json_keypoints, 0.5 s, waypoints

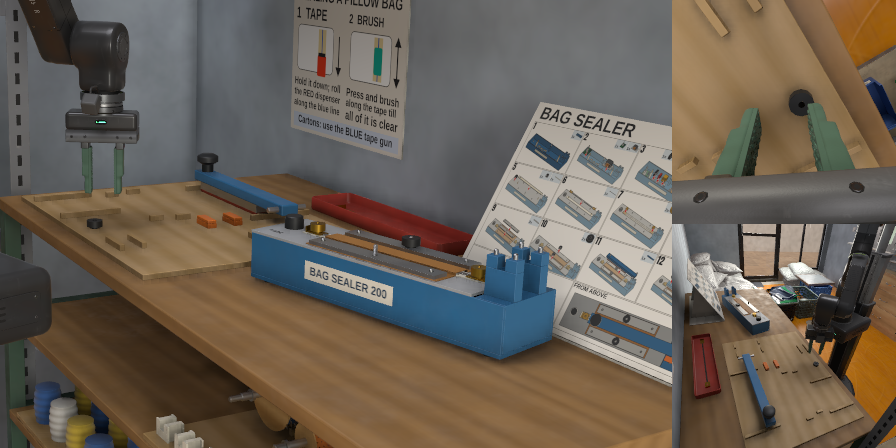R 457 158 83, 0 0 -100, -73 69 0, 35. Base. Camera -607 -1275 461, 73 64 -24, 67 -75 4
{"arm": {"points": [457.3, 157.6, 203.3, 477.1, 138.6, 83.3, 437.1, 176.5, 83.4]}, "base": [0.0, 0.0, 0.000]}

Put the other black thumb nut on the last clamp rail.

{"arm": {"points": [454.6, 178.5, 191.5, 476.2, 162.2, 71.4, 432.5, 195.8, 71.6]}, "base": [0.1, 0.0, 0.000]}
